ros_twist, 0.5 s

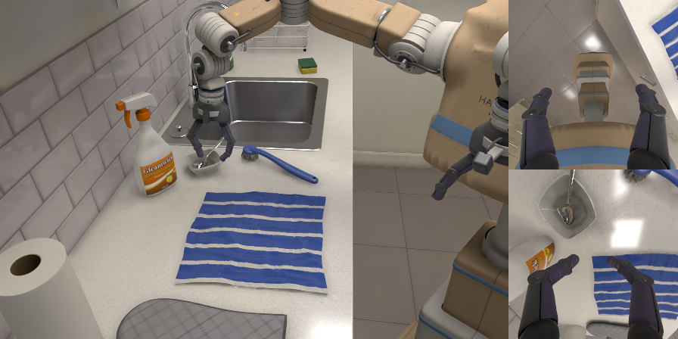R 315 -645 94, 11 -4 -99, -52 85 -9, 43, tips 0 -30 146, 0 29 147. L 284 -10 237, 0 0 -100, 0 -100 0, 126, tips 0 75 146, 0 -74 147. Camera 855 124 669, -55 -62 -56, -72 69 -6

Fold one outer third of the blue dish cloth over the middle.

right_twist: {linear: {x: 0.051, y: 0.088, z: -0.030}, angular: {x: 0.04, y: 0.22, z: 0.23}}
right_gripper: {position: 0.043}
right_thumb: {thumb_x: 0.000, thumb_y: 0.000, thumb_z: 0.000}
right_index: {index_x: 0.000, index_y: 0.000, index_z: 0.000}
left_twist: {linear: {x: 0.000, y: 0.000, z: 0.000}, angular: {x: 0.00, y: 0.00, z: 0.00}}
left_gripper: {position: 0.126}
left_thumb: {thumb_x: 0.000, thumb_y: 0.000, thumb_z: 0.000}
left_index: {index_x: 0.000, index_y: 0.000, index_z: 0.000}
